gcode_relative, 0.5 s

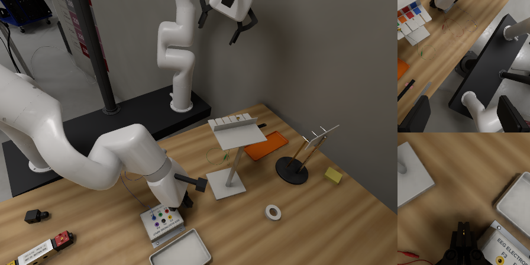R 585 -21 54, 40 30 -86, 60 -80 0, 1. L 357 232 409, -5 -39 -92, -80 -54 28, 89. Camera 790 -192 634, -50 47 -73, 61 79 9

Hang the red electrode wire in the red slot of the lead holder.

T1 G91 G1 X-2.9 Y2.1 Z21.1 A0.5 B-2.9 C-2.8 S0.0
